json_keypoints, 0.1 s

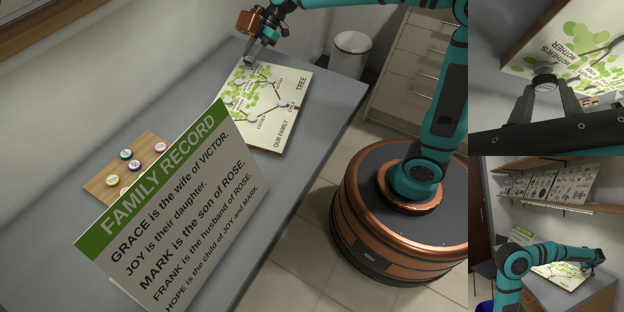R 710 -297 65, 54 35 -76, -55 84 0, 37. Base. Camera 782 695 763, 0 -61 -79, -100 3 -2
{"arm": {"points": [645.6, -339.1, 156.7, 725.9, -320.7, 64.9, 694.9, -273.0, 64.9]}, "base": [0.0, 0.0, 0.000]}

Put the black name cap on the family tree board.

{"arm": {"points": [645.9, -338.7, 149.7, 716.1, -304.7, 57.9, 705.2, -287.9, 58.0]}, "base": [0.1, -0.4, 0.000]}
